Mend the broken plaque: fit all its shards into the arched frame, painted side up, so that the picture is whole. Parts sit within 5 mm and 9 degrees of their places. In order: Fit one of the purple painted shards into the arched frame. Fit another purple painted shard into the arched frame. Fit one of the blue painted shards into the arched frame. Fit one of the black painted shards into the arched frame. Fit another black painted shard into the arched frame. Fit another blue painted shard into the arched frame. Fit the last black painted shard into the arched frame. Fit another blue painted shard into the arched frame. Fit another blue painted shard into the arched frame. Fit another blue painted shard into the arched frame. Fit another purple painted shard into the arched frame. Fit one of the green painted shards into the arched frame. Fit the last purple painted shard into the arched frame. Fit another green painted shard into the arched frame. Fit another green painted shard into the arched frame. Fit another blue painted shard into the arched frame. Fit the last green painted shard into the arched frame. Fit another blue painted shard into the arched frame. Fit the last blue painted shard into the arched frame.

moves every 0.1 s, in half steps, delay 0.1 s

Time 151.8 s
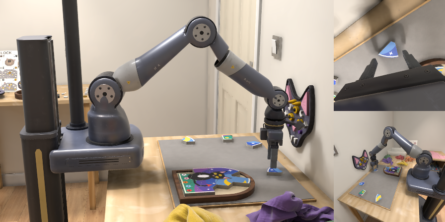C515 R596640593499600500488499401073e531525593

hold
hold
hold
hold
hold
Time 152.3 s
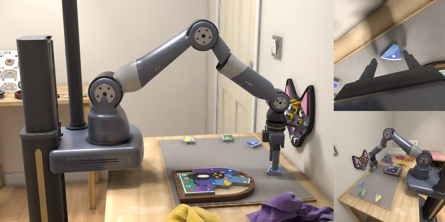C515 R597641594500600501487500401073e532527594

hold
R498498498
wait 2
R498498500
hold
R498502500
R498508500
R498514500
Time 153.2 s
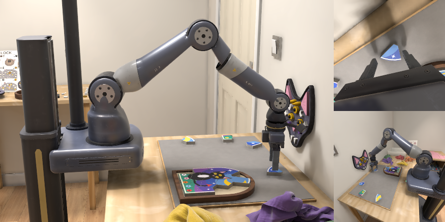C515 R597642594500600500487500401073e532527594

R498516500
R498514500
R498508500
R498502500
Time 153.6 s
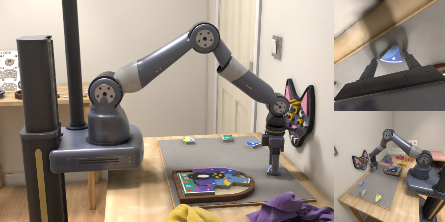C515 R597645594500600500487500401073e534529594

R498500500
R498500500500500500483
hold
hold
hold
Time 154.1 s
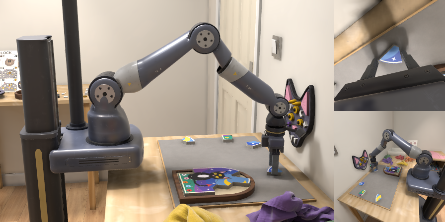C515 R597646594500600500487500401064e534530594

hold
hold
R498472498500502500496
R495448495500510500500
R480440486500540500500
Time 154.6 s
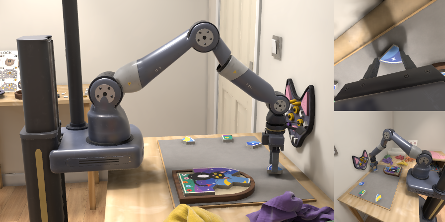C515 R597642594500600500485500401060e533529594

R466452476500570500500
R457470468500590500500
R455488468500596500500
R453496468500602500500
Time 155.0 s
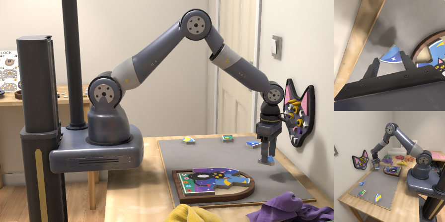C515 R589634588500600501437500423060e527519591

R453498468500602500500
R453500468500600500500
R453498466500600502500
R453498468500600502500
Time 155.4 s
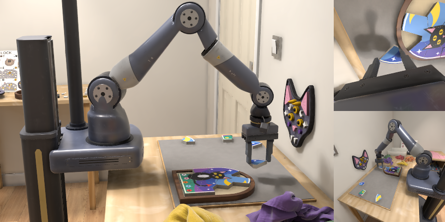C515 R580634581500600500401500487060e522513588

R453498468498600500500
R454504470498594500500
R462508473500582500500
R471514479500560500500
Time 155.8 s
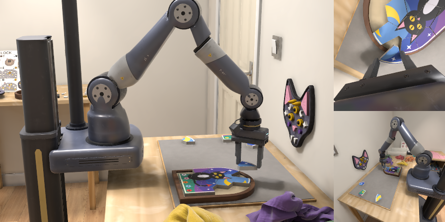C515 R570634574500600500417500555060e518510584

R482516487500538500500
R491510494500520500500
hold
hold
